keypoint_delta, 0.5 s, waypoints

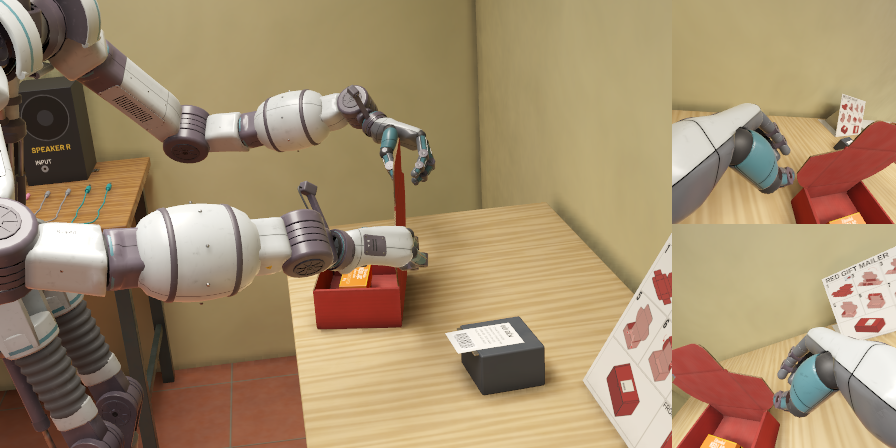R 43 629 1510, 10 57 82, 99 -1 -12, 22, tips 21 36 154, 30 79 155, 6 79 154. L 102 629 1981, -9 57 -82, -99 0 11, 22, tips 22 -36 153, 30 -79 154, 6 -79 155. Base. Camera 823, -3 35 94, 100 8 0

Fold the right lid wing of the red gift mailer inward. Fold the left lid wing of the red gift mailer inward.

R511499560502501499493501501t500500500m500500500 L489499437497501500506501500t500500500i501500501 B500500500
